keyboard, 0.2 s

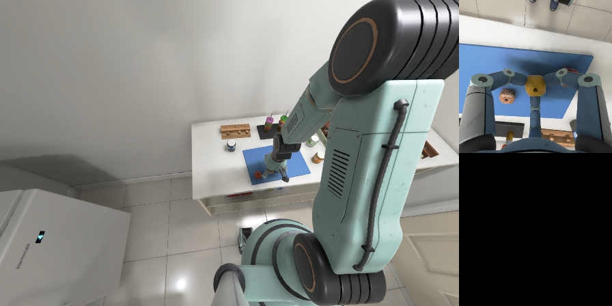R 198 696 293, 0 100 1, -97 0 23, 30, tips 0 -23 132, 20 11 132, -20 11 132. Base. Camera 731, 0 87 49, 100 0 0

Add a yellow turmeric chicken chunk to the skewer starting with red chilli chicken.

> d2 r23 w29 e1 x15
